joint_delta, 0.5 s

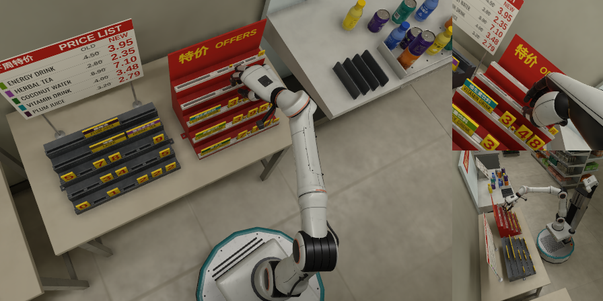R joints 34 3 92 32 49 -70, 665 -244 227, 35 -1 -94, 94 1 35, 12, tips 24 69 172, 30 104 178, 5 101 178, -13 47 95, -28 47 89. Torso joints 262. Base. Camera 223 278 1353, 24 -28 -93, -58 -81 9

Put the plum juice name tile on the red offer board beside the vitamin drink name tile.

R343458530375385754499t500500500i500501500m500500500r499500500l501500500 B500500500
